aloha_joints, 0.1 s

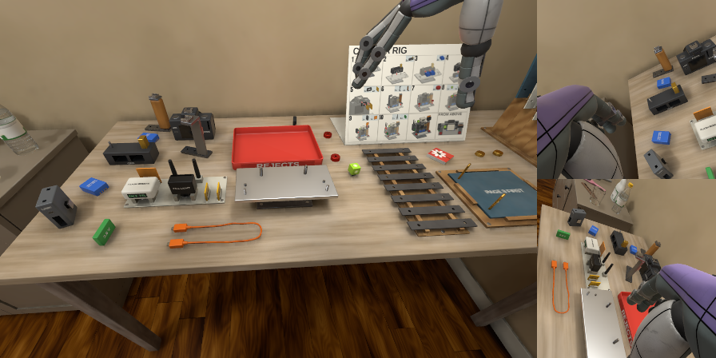R joints 127 80 -52 117 111 -91 5, 393 -274 331, 0 0 -100, 76 65 0, 96, tips 15 -12 123, 21 106 124, 4 106 125, -13 107 122. L joints 113 52 -33 103 67 -112 34, 518 287 338, 0 0 -100, -100 0 0, 96, tips 15 12 123, 21 -106 124, 4 -106 125, -13 -107 122. Torso joints 371. Base. Head -18 43. Camera 181 -25 435, 70 -23 -68, -31 -95 0
[1.967, 0.911, -0.580, 1.806, 1.177, -1.956, 0.586, 1.00, 0.015, 0.012, 0.123, 0.021, -0.106, 0.124, 0.004, -0.106, 0.125, -0.013, -0.107, 0.122, 2.212, 1.389, -0.904, 2.046, 1.940, -1.584, 0.089, 1.00, 0.015, -0.012, 0.123, 0.021, 0.106, 0.124, 0.004, 0.106, 0.125, -0.013, 0.107, 0.122, 0.371, 0.000, 0.000, 0.000, -0.314, 0.749]

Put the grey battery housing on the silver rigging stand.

[1.969, 0.906, -0.584, 1.801, 1.173, -1.955, 0.585, 1.00, 0.015, 0.012, 0.123, 0.021, -0.106, 0.124, 0.004, -0.106, 0.125, -0.013, -0.107, 0.122, 2.210, 1.387, -0.906, 2.041, 1.937, -1.583, 0.086, 1.00, 0.015, -0.012, 0.123, 0.021, 0.106, 0.124, 0.004, 0.106, 0.125, -0.013, 0.107, 0.122, 0.371, 0.016, 0.001, -0.062, -0.313, 0.749]
